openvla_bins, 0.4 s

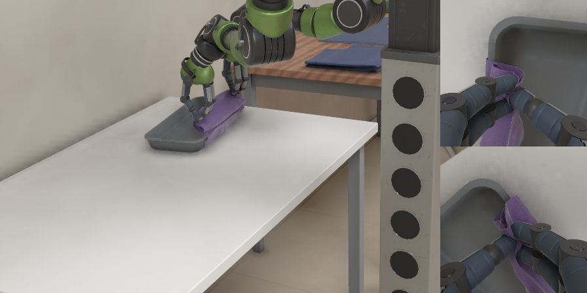R 42 -169 2138, 3 91 42, 58 32 -75, 0, tips 0 -6 146, 12 6 147, -12 6 148. L -58 -87 1947, 1 92 39, -93 -14 35, 0, tips 0 5 146, 12 -6 147, -12 -6 147. Base. Camera 718, -7 -93 -37

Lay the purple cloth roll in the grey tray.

90 137 151 132 127 130 0 128 128 129 128 128 128 128 128 128 89 136 151 129 127 131 0 128 128 128 128 128 128 128 128 128 128 128 128
